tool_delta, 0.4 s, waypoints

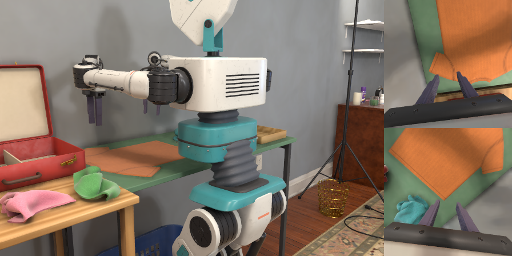R -197 257 1627, -9 99 13, -98 -11 16, 52. L -426 275 1456, 0 100 0, 68 0 -74, 56. Base. Camera 421, 0 20 98, 100 0 0

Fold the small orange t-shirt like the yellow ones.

R497498539506506529495 L498487528500500500494 B500500500
